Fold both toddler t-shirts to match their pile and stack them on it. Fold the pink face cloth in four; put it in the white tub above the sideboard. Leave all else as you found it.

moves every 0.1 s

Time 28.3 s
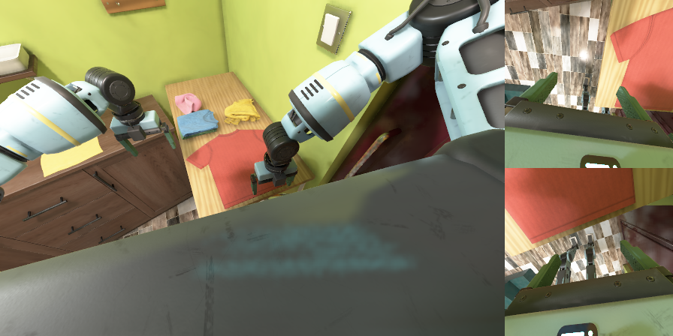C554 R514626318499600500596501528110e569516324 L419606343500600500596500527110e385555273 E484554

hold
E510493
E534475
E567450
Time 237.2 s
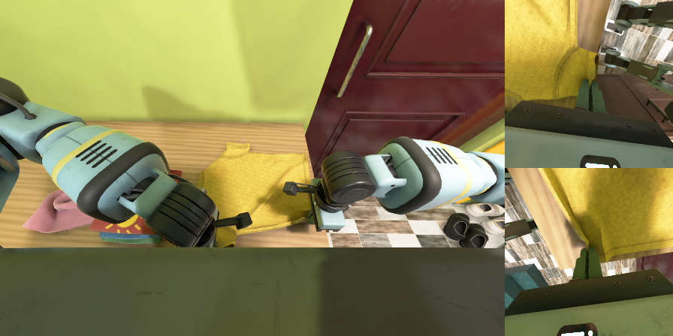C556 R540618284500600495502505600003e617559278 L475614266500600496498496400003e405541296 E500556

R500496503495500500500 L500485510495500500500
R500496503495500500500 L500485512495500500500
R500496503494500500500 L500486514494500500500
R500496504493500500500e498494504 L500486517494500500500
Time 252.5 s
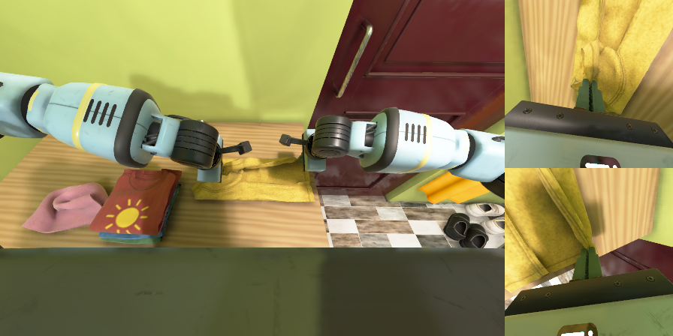C556 R541614334501590543502457590002e612556283 L475607320501590543498543410003e401531294 E500556

R501504498504500500500 L500516492504500500500
R501504498503500500500 L500515494504500500500
R500503498502500500500 L500512495503500500500
L500508497
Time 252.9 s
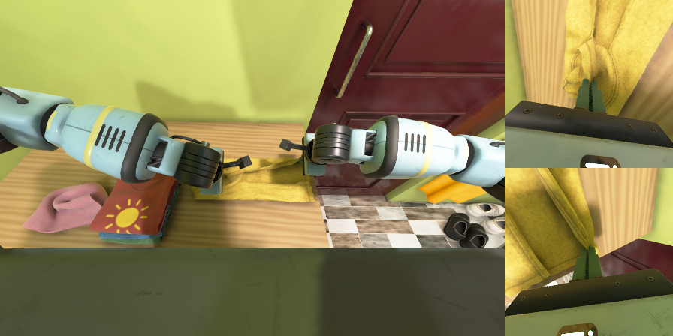C556 R541616333501589546502454589002e613557282 L475613317501588547498547412003e402536295 E500556

hold
hold
hold
R500502498 L500503500
R500504497 L500505500
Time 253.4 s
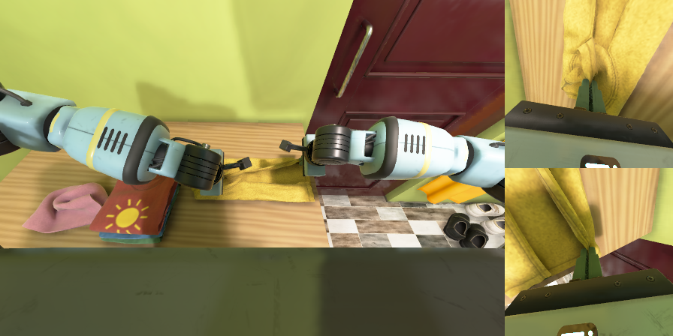C556 R541617333501589546502454589002e613557282 L475614317501588547498547412003e403537295 E500556

R500505496e500499500 L500507500
R500504496501500500500 L500506500
L500504500
hold
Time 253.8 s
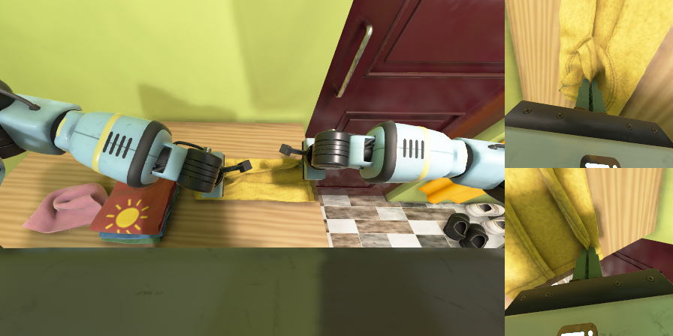C556 R541618331501588547502453588002e613557282 L475616317501588547498547412003e403539295 E500556

R500500500
hold
R500500500500500500516 L500500500500500500515
hold
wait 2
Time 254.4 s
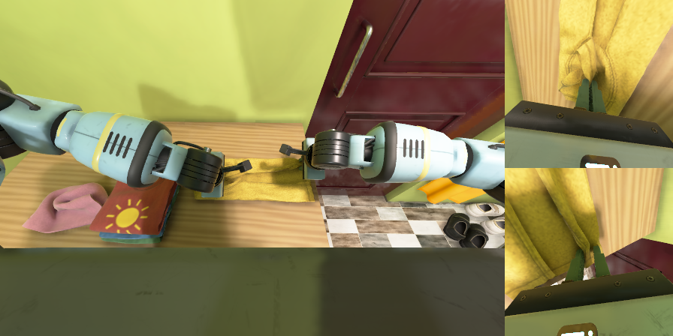C556 R541618331501588547502453588018e613557282 L475616317501588547498547412003e403539295 E500556

hold
hold
hold
hold
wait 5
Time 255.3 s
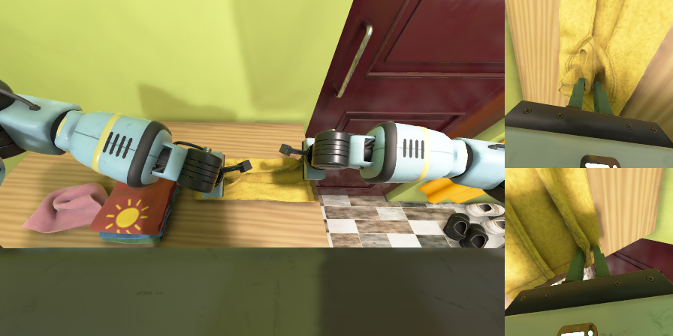C556 R541618331501588547502453588018e613557282 L475616317501588547498547412018e403539295 E500556

R500501497496500500500 L499501497497500500500
R500502494492500500500 L499502494493500500500
R500502492490500500500 L500501492490500500500
R500501490489500500500 L501501490488500500500e501493500
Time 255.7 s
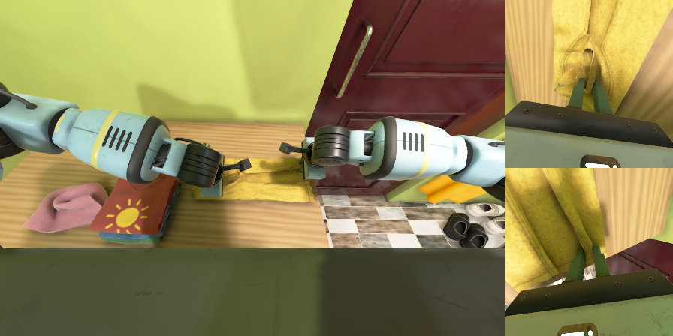C556 R541619329501592538502462592018e613557282 L475616315501592539498539408018e402538295 E500556

R500500488488500500500 L501501488487500500500e500494500
R500500487487500500500 L500500487487500500500
R500500486486500500500 L499500486486500500500
R499498485486500500500 L499497485486500501500
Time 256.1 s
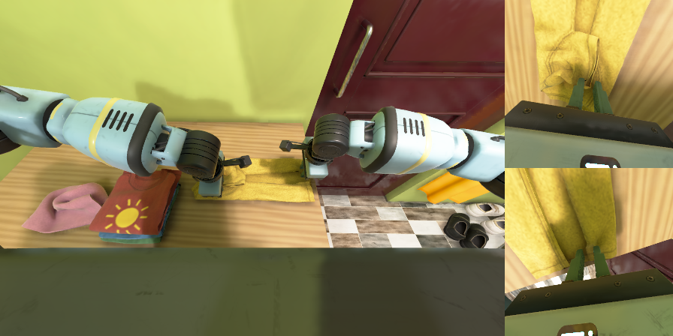C556 R541618324500598520502480598018e612555283 L475616309501598520498520402018e402536294 E500556

R499491486489500500500 L499490485488500501500
R500483488492500500500 L499482488491500500500
R500477492493500500500 L496478494494500500500
R498476496494500500500 L493478499495500500500
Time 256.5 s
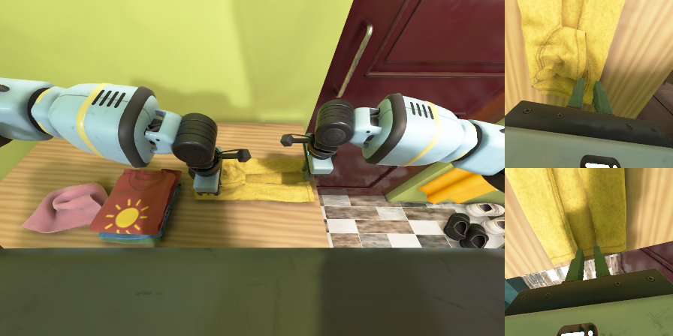C556 R541612318500600506502494600018e612553284 L474610305500600506498506400018e400533293 E500556

R495477499496500500500e496486505 L490480505496500500500
R494478500497500500500 L487482509497500500500
R493480502497500500500 L486485512498500500500
R493483502 L487488512498500500500
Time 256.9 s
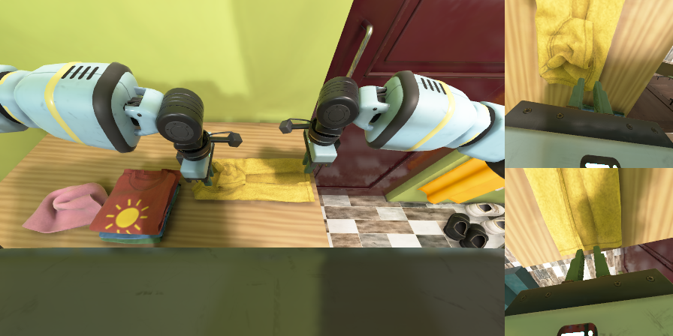C556 R538603318500600501502499600018e609548287 L469602308500600501498501400018e395530290 E500556

R495490501499500500500 L492493508
R499497500 Le500496499
L500500500
hold
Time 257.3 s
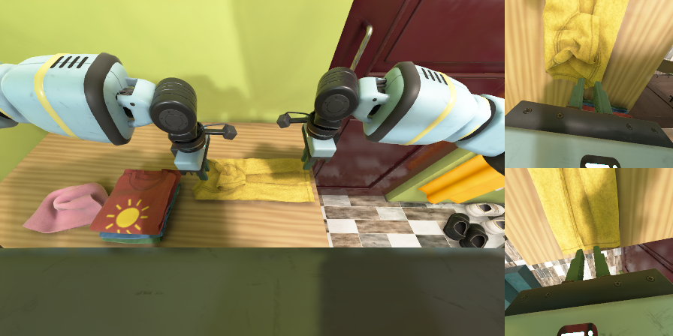C556 R537600319500600500502500600018e608547288 L467600310500600500498500400018e394529290 E500556

hold
hold
R496504501500500500540 L499503506500500500540
R493509501500500500540 L498507513500500500540
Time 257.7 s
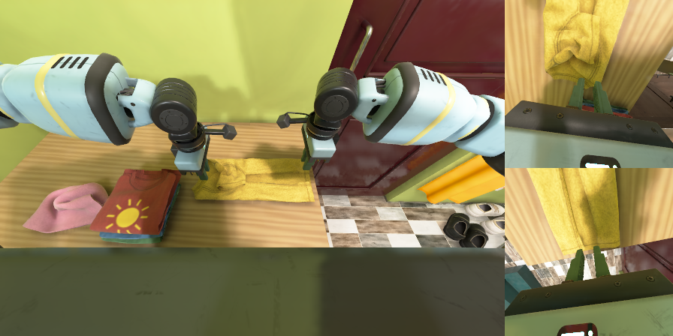C556 R536601319500600500502500600022e608547288 L467601311500600500498501400019e394529290 E500556

R490513501500500500540 L498511517499500500540
R490514501500500500540 L498512518500500500540
R492516501500500500540 L498514516500500500540
R494518500500500500534 L498517513500500500538
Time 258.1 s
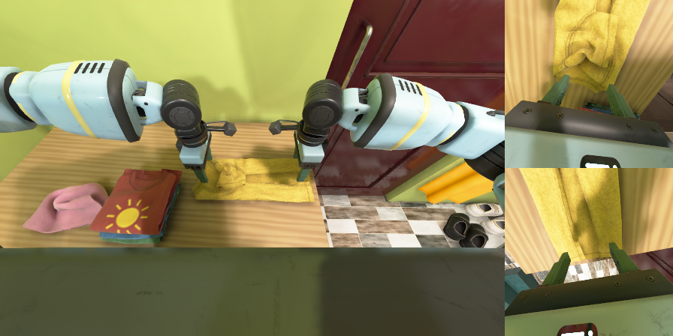C556 R533607319500600500502500600080e604550290 L466606318500600500498500400077e396533291 E500556

R496520500 L499518508
R499519500 L500519503
R500518500 L500520501e503507502
R500517500 L499520500
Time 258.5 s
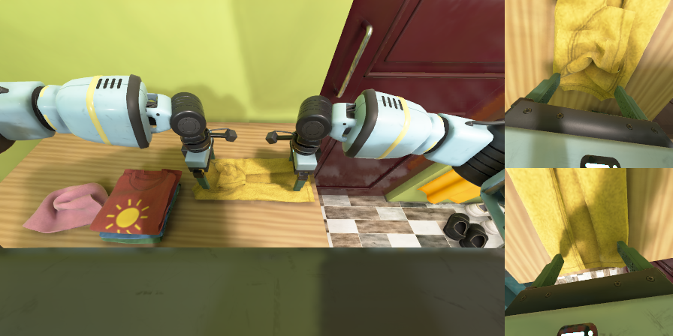C556 R532615319500600500502500600100e603555290 L466614320500600500498500400100e397537292 E500556

R500516500 L500517500
R500514500 L500515500
R500507500 L500509500
L500503500
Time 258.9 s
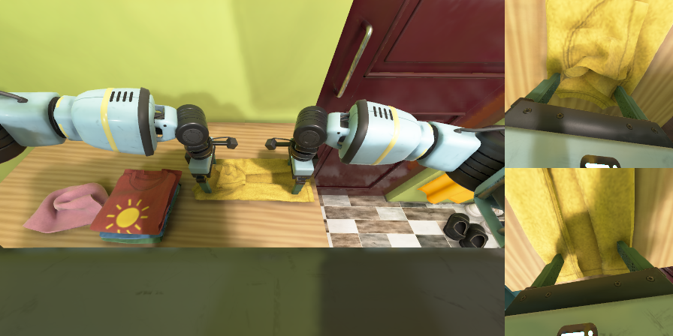C556 R532620319500600500502500600100e603557289 L466620320500600500498500400100e398540293 E500556

R500501500
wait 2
L500501500
L500502500
R500501503500497500500 L500502497500497500500
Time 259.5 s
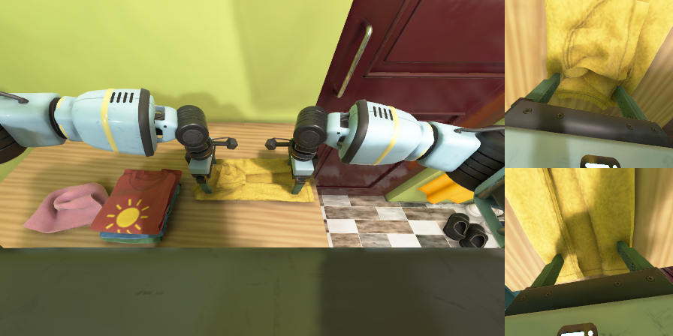C556 R532620320500600500501500600100e603557289 L466621320500600500498500400100e398541293 E500556

R500501507500494500500 L500502493500494501500
R499501510500492500500 L500502490500492501500
R499501511500491500500 L501501489500491500500
R499501513500490500500 L501501488500490500500
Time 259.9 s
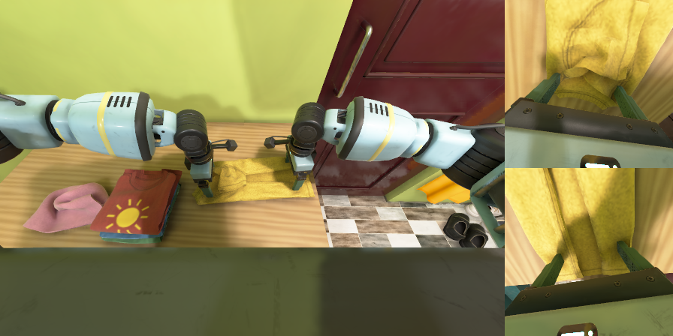C556 R531621323500600500489500599100e601557290 L466621316500600501510501401100e397541292 E500556

R498501514500488500500 L501502486499488500500
R497501514500488500500e493496505 L502502486499487500500
R496501515500488500500e492496505 L503501486500487500500e499498500
R496501515500487500500e491497505 L503501485500488500500e500498500
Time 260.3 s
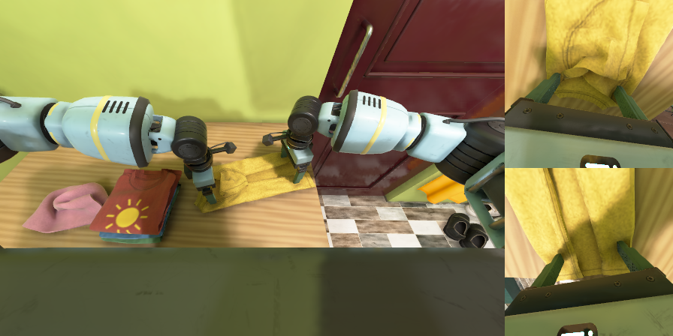C556 R530620329500600500472501596100e598556292 L467620310500600501528501404100e396540292 E500556

R495501515500487500500 L504501486500488500500
R494502514500487500500 L504502487499487500500
R493501513500488500500 L504502487499488500500
R494501512500489500500 L505501488500489500500
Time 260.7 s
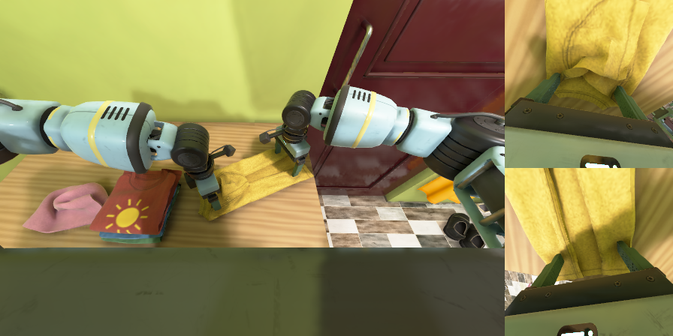C556 R527620335500600500455501589100e593555294 L468620305500600500545500411100e396541292 E500556

R494501510500490500500 L505501489500490500500
R494501509500491500500 L504501491500491500500
R495501508500493500500 L504501493500493500500
R497501505500496500500 L503502496499496500500
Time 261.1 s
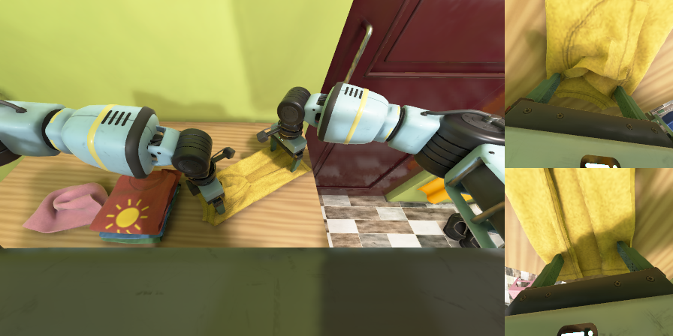C556 R525620338500600500445501584100e589555296 L470620302500600500555501416100e397541292 E500556

L501502498
hold
hold
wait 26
R497501503500496500500 L502501497500496500500
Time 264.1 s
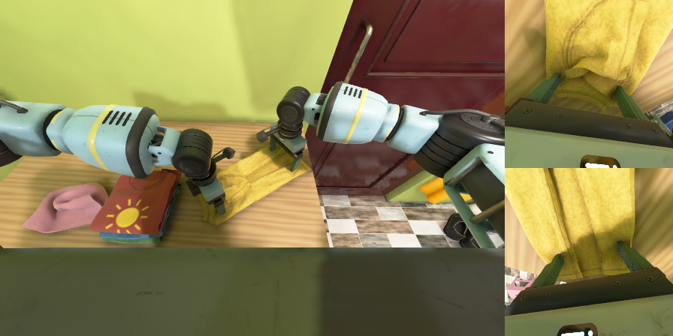C556 R525620339500600500444500583100e589555296 L470620301500600500556500417100e397542293 E500556

R495501506500493500500 L504501494500493500500
R493501508500491500500 L505502492500492500500e504499502
R492501509500491500500 L506501491500491500500
R490501510500490500500 L507501490500489500500
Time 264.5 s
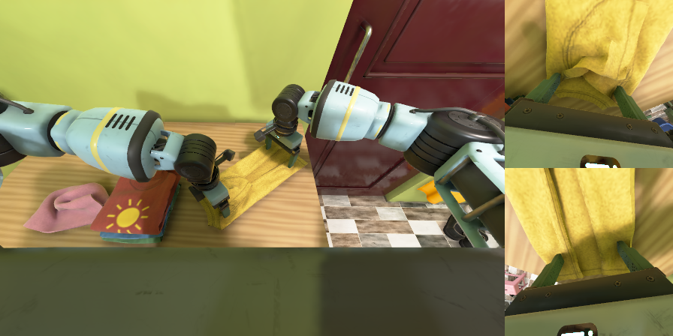C556 R522621342500600500434500575100e585555297 L472621298500600500566500425100e399542293 E500556

R489502510500488500500 L508502490500488500500
R488501510500487500500 L508501490500487500500
R486501510500487500500 L509501490500487500500
R485501511500486500500 L510502490500486500500
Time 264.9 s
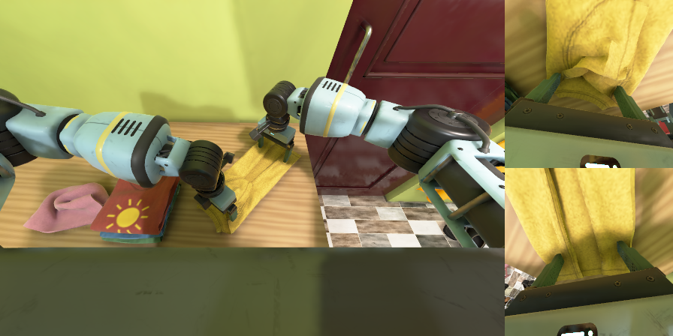C556 R516621346500600500421501561100e578555299 L476621294500600500579501439100e402543295 E500556

R484501510500486500500 L511501490499486500500
R483501510500485500500 L512501491499485500500
R482501509500485500500 L513502492500485500500e512501506
R482501508500485500500 L513501493500485500500
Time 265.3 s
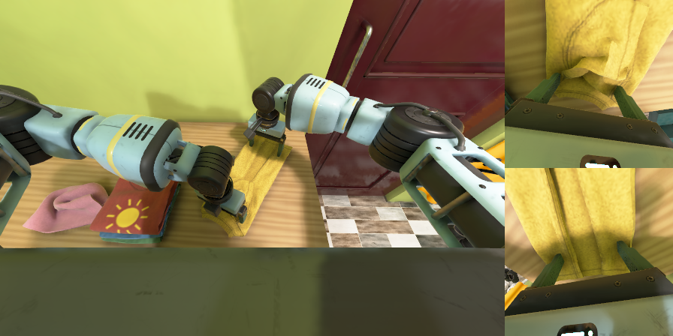C556 R509620350501600500410501543100e569555300 L481620290500600500590500457100e407544296 E500556

R481501507500486500500e477497501 L512501493500486500500
R481501506500486500500 L512502495500486500500
R481501505500486500500 L512501496500486500500
R482501504500487500500 L511501496500487500500
